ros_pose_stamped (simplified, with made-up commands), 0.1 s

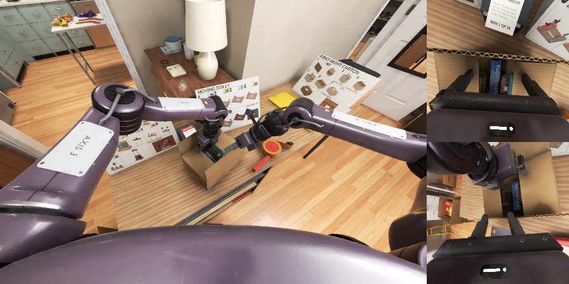R 459 -75 245, 4 64 -77, 59 -64 -50, 44. L 556 33 134, 15 15 -98, 68 -73 -1, 110. Base. Head 0 54. Camera 128 -2 751, 58 0 -81, 0 -100 0
right_pose: {position: {x: 0.4595, y: -0.0754, z: 0.2448}, orientation: {x: -0.896, y: -0.284, z: -0.122, w: 0.318}}
right_gripper: {position: 0.0445}
left_pose: {position: {x: 0.5555, y: 0.0326, z: 0.1345}, orientation: {x: -0.926, y: -0.362, z: -0.097, w: 0.041}}
left_gripper: {position: 0.1100}
base: {forward: 0.0000, left: 0.0000, turn_left: 0.000}
head: {pan: 0.002, tilt: 0.944}

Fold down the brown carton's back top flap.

right_pose: {position: {x: 0.4746, y: -0.0614, z: 0.2355}, orientation: {x: -0.895, y: -0.280, z: -0.133, w: 0.321}}
right_gripper: {position: 0.0450}
left_pose: {position: {x: 0.5558, y: 0.0328, z: 0.1326}, orientation: {x: -0.926, y: -0.362, z: -0.096, w: 0.040}}
head: {pan: -0.001, tilt: 0.943}
